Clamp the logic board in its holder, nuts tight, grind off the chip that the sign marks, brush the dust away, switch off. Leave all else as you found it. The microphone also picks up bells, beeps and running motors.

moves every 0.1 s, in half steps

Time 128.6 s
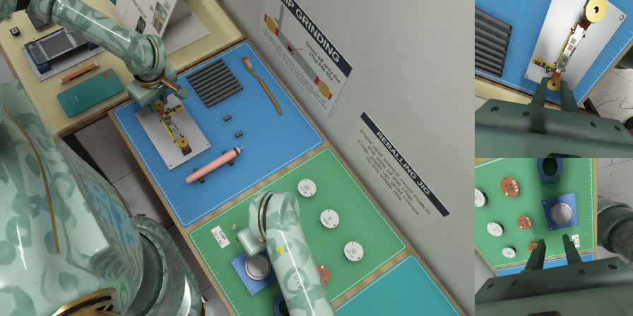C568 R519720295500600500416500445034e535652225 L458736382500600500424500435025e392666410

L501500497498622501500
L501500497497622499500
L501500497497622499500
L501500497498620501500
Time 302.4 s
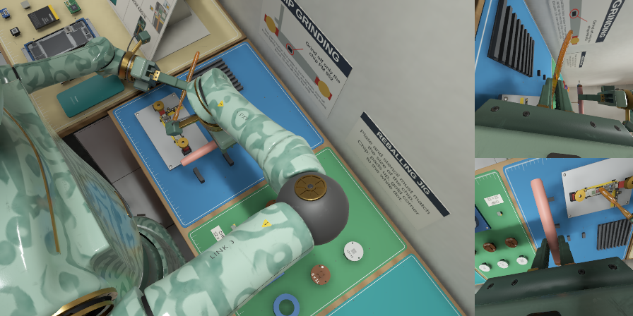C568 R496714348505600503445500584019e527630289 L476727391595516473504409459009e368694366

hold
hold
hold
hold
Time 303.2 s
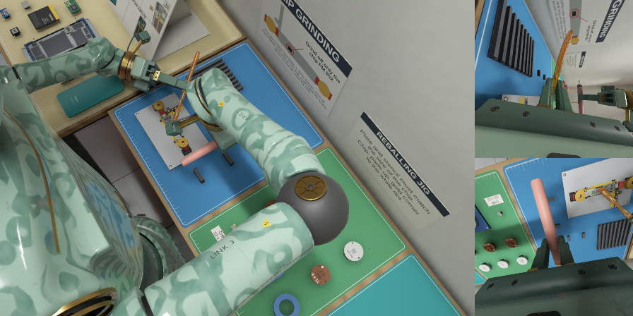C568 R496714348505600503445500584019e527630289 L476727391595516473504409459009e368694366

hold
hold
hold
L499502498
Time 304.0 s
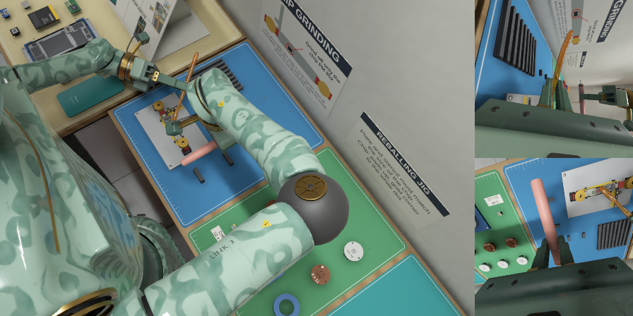C568 R496714348505600503445500584019e527630289 L475728391595516473504409459009e368694366

L497510502
L498510501
L500510500
L500508500
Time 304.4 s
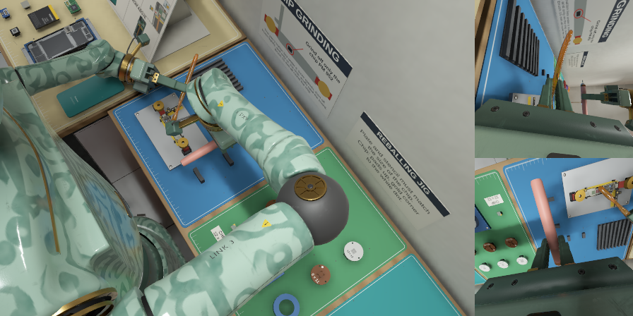C568 R495714348505600503445500584019e527630289 L475730392595516473504409460009e369695365

L499498498
L499496498
hold
hold
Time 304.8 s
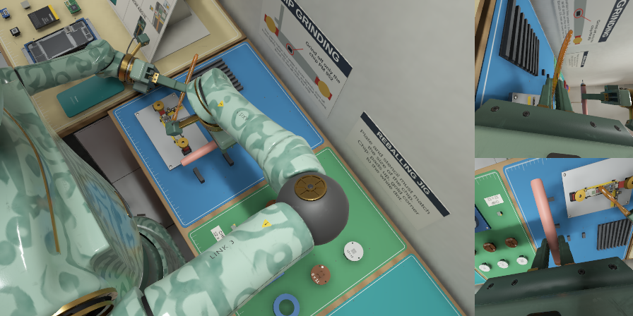C568 R496714348505600503445500584019e527630289 L475730391595516473504409459009e369695365

hold
hold
hold
hold
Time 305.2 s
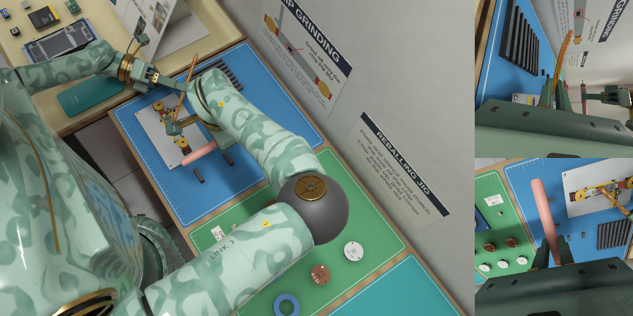C568 R496714348505600503445500584019e527630289 L475730392595516473504409459009e369695365

L500500500
L501506502
L502512503
L505512513
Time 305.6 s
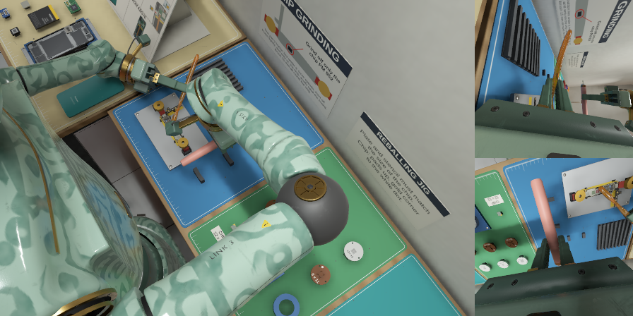C568 R495714348505600503445500584019e527630289 L475731392595516473504408461009e370695366

L506508519
L500504509
L492502490
L486504478
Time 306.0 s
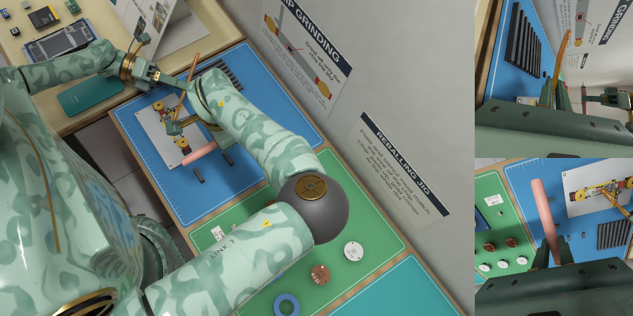C568 R496714348505600503445500584019e527630289 L475731393595516474504408461009e371695366

L485504476
L492504493
L500506516
L504504532
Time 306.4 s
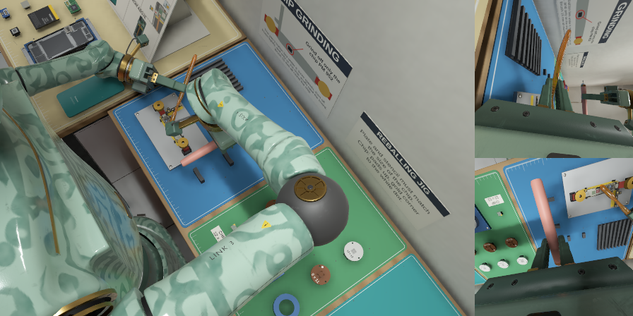C568 R495714347505600503445500584019e527630289 L474731393595515473504408461009e370695366

L503504535
L496504514
L489504492
L485504476
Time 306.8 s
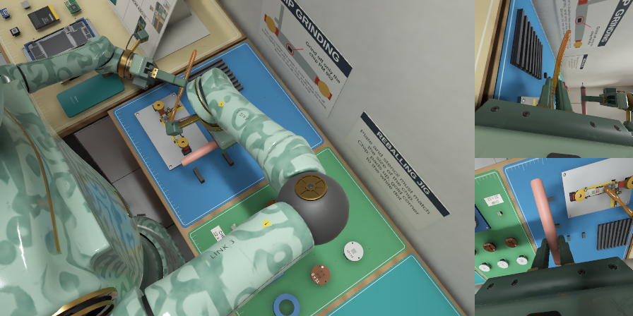C568 R496714348505600503445500584019e527630289 L474731395595515474504408461009e370695367

L486504476
L492504493
L500504516
L504504532
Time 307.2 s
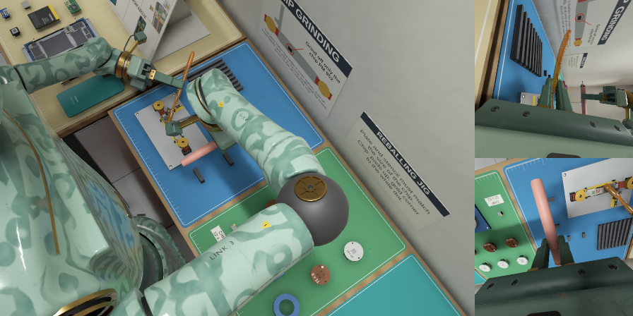C568 R495714347505600503445500584019e527630289 L473731395595515473504408461009e369695366

L503504535
L496504514
L490504490
L486504476
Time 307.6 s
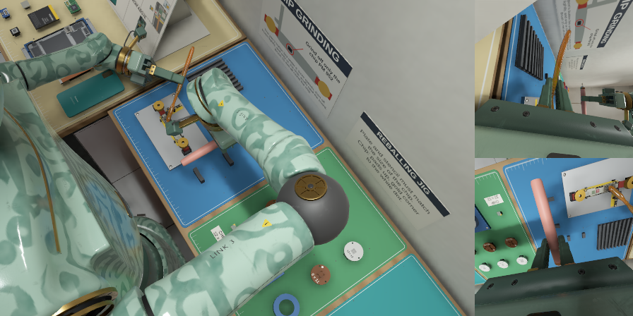C568 R496714348505600503445500584019e527630289 L472731397595516474504408461009e370694368

L485504474
L493504495
L498506517
L502504533
